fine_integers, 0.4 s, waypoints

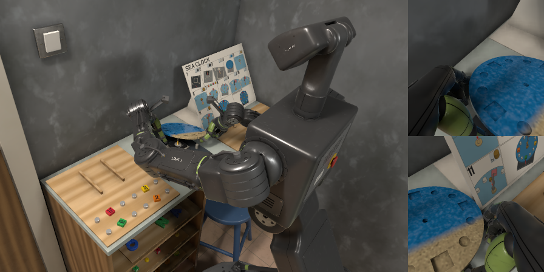R 457 -205 26, 34 47 -82, 45 -84 -30, 43, tips 15 7 118, 14 87 119, 6 44 75, -10 40 67, -22 39 60. L 583 -89 36, -37 -31 -88, -84 52 17, 62, tips 15 6 124, 15 -99 125, 6 -44 74, -10 -41 66, -22 -39 59. Base. Camera -164 679 864, 45 -65 -61, -77 -63 9
45676,-20513,2573,-26005,-5281,-6189,4327,1526,723,11811,1431,8737,11920,633,4363,7454,-1018,3999,6653,-2168,3895,6002,58336,-8928,3627,13279,-22867,1140,6218,1531,573,12438,1455,-9929,12531,646,-4360,7417,-999,-4058,6556,-2167,-3945,5905,0,0,0

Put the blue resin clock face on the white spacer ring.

45467,-19955,3499,-26565,-5899,-6590,4241,1520,688,11772,1634,8505,12004,558,4362,7411,-1022,4003,6681,-2143,3891,6008,57870,-8404,4277,13171,-22684,1891,6176,1472,643,12391,1609,-9777,12586,647,-4362,7428,-999,-4058,6501,-2147,-3946,5908,3,-19,-6
